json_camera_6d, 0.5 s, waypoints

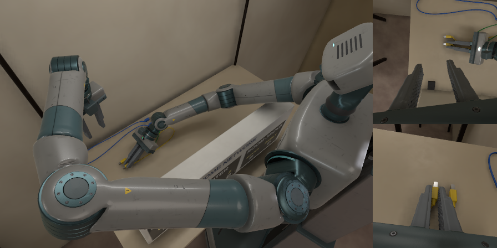R -277 190 1099, -60 78 16, -65 -59 48, 12. L -310 17 783, -8 58 81, 59 -63 50, 46. Base. Camera 997, 0 -63 -78
{"right": {"position": [-0.277, 0.190, 1.099], "rotation": [-0.469, -0.181, -0.864, -0.649, -0.594, 0.476], "gripper": 0.012}, "left": {"position": [-0.310, 0.017, 0.783], "rotation": [-0.805, -0.517, 0.293, 0.589, -0.632, 0.503], "gripper": 0.046}, "base": [0.000, 0.000, 0.000]}

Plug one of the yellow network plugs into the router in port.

{"right": {"position": [-0.277, 0.153, 1.053], "rotation": [-0.469, -0.180, -0.865, -0.649, -0.594, 0.476], "gripper": 0.000}, "left": {"position": [-0.311, -0.019, 0.738], "rotation": [-0.805, -0.517, 0.292, 0.589, -0.632, 0.503], "gripper": 0.046}, "base": [0.000, 0.000, 0.000]}
